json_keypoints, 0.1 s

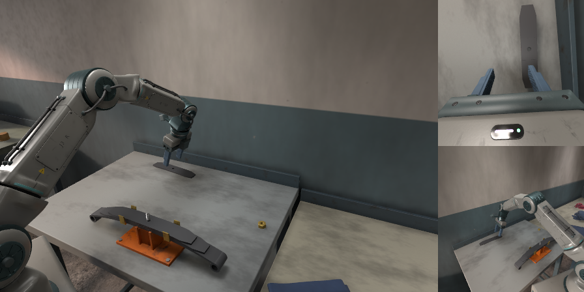R 644 281 89, -9 34 -93, 97 24 0, 64. Base. Camera 111 -562 575, 62 67 -41, 72 -69 -3
{"arm": {"points": [655.1, 240.1, 201.7, 603.7, 271.2, 89.6, 685.3, 291.4, 89.4]}, "base": [0.0, 0.0, 0.000]}

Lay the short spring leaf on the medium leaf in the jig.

{"arm": {"points": [680.8, 270.0, 185.7, 630.8, 301.6, 73.1, 712.8, 320.7, 73.5]}}
